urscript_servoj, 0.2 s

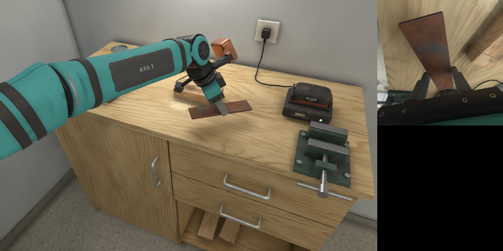R joints -31 18 83 -19 59 47, 828 390 64, 44 -7 -89, 15 99 0, 50. Camera 493 -188 573, 27 70 -67, 93 -37 -1
servoj([-0.5452, 0.3219, 1.4422, -0.3389, 1.0325, 0.8189])
rq_move(140)

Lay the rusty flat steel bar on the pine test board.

servoj([-0.6366, 0.3974, 1.3094, -0.4275, 1.1934, 1.1156])
rq_move(163)
